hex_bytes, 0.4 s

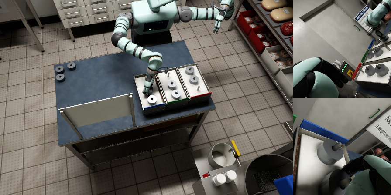R 17 1135 713, 0 100 -1, -50 -1 -86, 48, tips 12 9 104, 18 70 105, 3 69 105. L 440 959 1052, -13 90 -42, 29 44 85, 24, tips 12 -21 105, 18 -57 105, 4 -57 105. Base. Camera 2075, 0 87 50, 100 0 0

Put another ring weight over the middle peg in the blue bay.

7FE80180F8008008005CE7EE68E84B80C8EC8207F889D81F7FE7FD804800800800B4F800800800800800800800800800800800800
